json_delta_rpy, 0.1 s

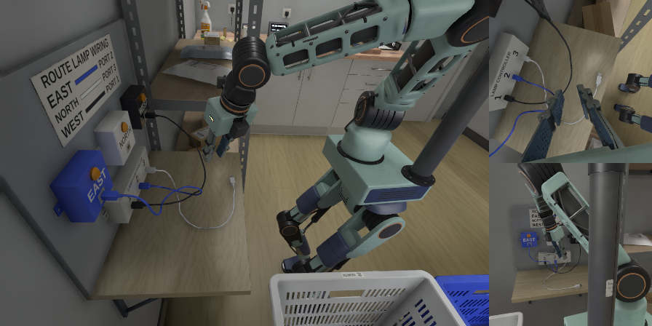R 515 55 1041, 21 -33 -92, -88 -48 -3, 30. Base. Camera 548 580 1426, -17 -76 -62, -98 16 7

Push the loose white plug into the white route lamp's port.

{"arm": {"position": {"x": -14.1, "y": -12.0, "z": -9.7}, "rotation": {"roll": -0.2, "pitch": 0.1, "yaw": -4.9}}}
